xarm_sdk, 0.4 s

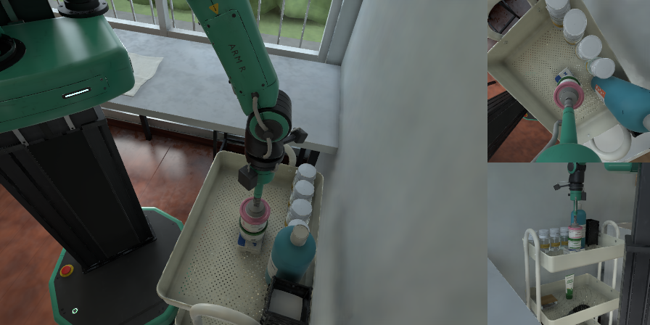R 331 353 835, 0 0 -100, 98 19 0, 0. Camera 596 127 1388, -54 38 -75, 52 85 5
arm.set_servo_cartesian([330.7, 352.6, 835.5, 179.9, 0.1, 100.7])
arm.set_gripper_position(0)

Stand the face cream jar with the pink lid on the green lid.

arm.set_servo_cartesian([331.3, 353.3, 833.7, 179.9, 0.2, 100.7])
arm.set_gripper_position(850)
